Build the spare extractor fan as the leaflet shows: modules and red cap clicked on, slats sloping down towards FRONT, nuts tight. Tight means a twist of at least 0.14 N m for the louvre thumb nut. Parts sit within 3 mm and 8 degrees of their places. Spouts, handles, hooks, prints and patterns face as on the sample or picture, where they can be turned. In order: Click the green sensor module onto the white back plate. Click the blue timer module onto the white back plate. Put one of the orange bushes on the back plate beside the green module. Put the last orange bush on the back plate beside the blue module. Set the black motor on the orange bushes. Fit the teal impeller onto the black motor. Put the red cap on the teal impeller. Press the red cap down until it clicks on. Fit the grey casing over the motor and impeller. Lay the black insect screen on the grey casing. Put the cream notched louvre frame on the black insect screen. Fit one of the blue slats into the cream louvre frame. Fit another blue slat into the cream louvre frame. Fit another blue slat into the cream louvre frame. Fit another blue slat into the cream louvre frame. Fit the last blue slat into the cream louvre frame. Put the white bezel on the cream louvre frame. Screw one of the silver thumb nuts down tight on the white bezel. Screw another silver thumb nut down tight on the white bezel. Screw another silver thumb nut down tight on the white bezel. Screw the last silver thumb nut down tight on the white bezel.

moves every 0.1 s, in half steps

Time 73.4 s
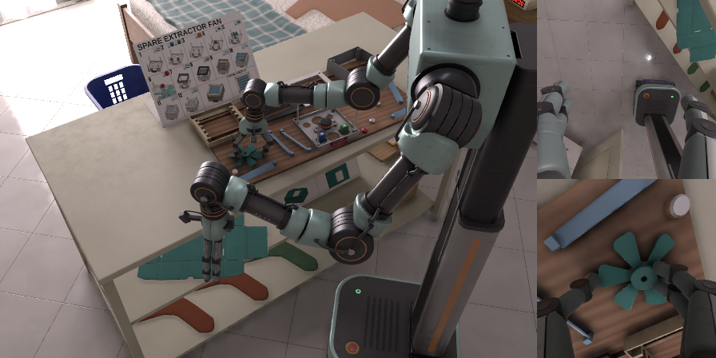C546 R481796569491600499401491492062t500459645i512539647m488539647e564725556 L467757439500600500520500598126t500575645i512426647m488426647e542724425

R513476505500502500500
R527464510500508500500
R543454519500512500500
R566450530500514500500
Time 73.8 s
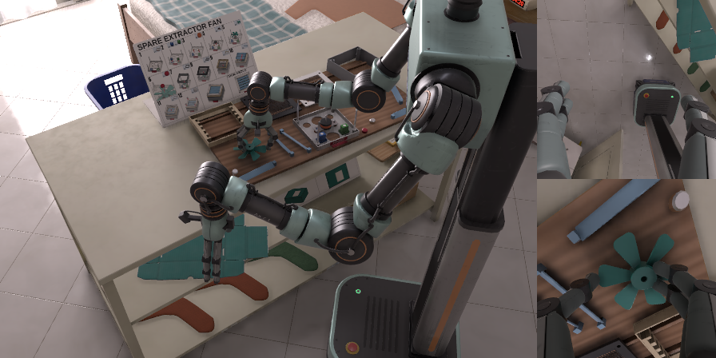C546 R486789571491600500400491496062t500459645i512539647m488539647e570728557 L467757439500600500520500598126t500575645i512426647m488426647e542724425

R582446539500518500500
R592448543498520500500
R596450544498520500500
R598452544500520498500
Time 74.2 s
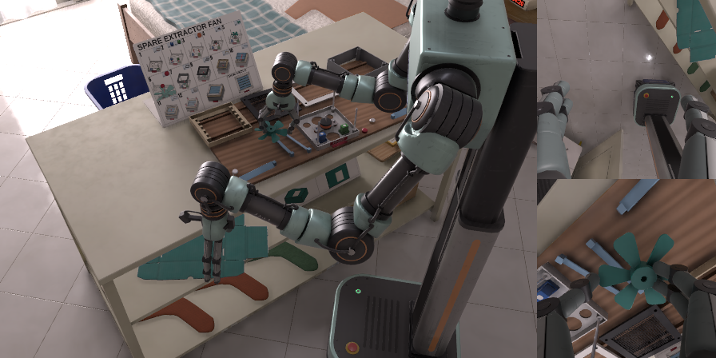C546 R503779579490600500401490509062t500459645i512539647m488539647e588733565 L468757439500600500520500598126t500575645i512426647m488426647e541724425

R598454546500522498500
R596454546500522500500
R598454546500520500500
R587464540498518498500
